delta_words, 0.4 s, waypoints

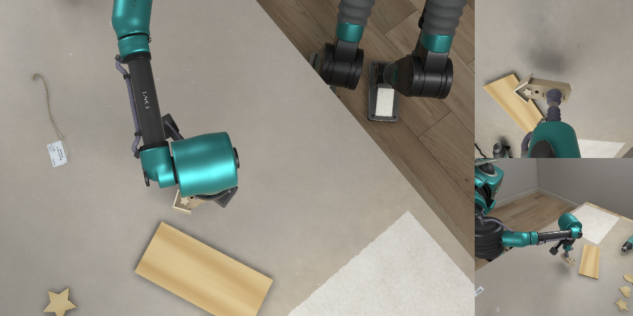R -47 840 121, -7 100 -3, 59 7 80, 0. Camera 893, 0 98 20, 100 0 0

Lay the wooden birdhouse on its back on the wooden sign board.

R right 7 down 6 near 88 cw 4
